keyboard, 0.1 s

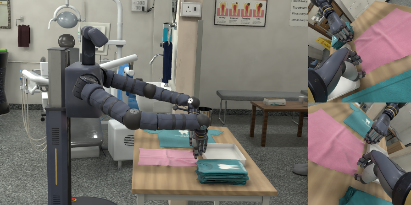R 225 650 1849, 0 100 0, 7 0 100, 29, tips 15 24 124, 21 69 126, 4 68 125, -12 70 122, -28 71 109. L 223 650 2051, 0 100 0, -5 0 100, 30, tips 15 -24 124, 21 -69 125, 4 -69 125, -13 -69 122, -27 -72 109. Base. Camera 705, 1 21 98, 100 -3 0

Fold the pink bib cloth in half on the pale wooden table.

R> a1 r3 s1 i1 e1 x1 L> a1 r3 w2 k1 q1
